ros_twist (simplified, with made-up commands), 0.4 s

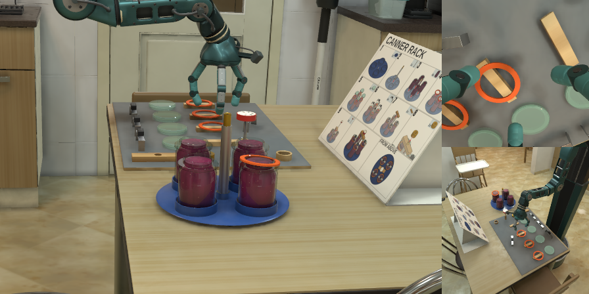R 447 -33 89, -1 0 -100, -97 -25 1, 83, tips 0 -50 152, 43 25 153, -43 25 152. Base. Camera -175 -1592 509, 36 88 -30, 93 -36 5

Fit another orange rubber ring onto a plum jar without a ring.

twist: {linear: {x: 0.012, y: 0.073, z: -0.039}, angular: {x: 0.00, y: 0.00, z: 0.17}}
gripper: {position: 0.084}
thumb: {thumb_x: 0.000, thumb_y: 0.000, thumb_z: 0.000}
index: {index_x: 0.000, index_y: 0.000, index_z: 0.000}
middle: {middle_x: 0.000, middle_y: 0.000, middle_z: 0.000}
cmd_vel: {linear: {x: 0.000, y: 0.000}, angular: {z: 0.000}}
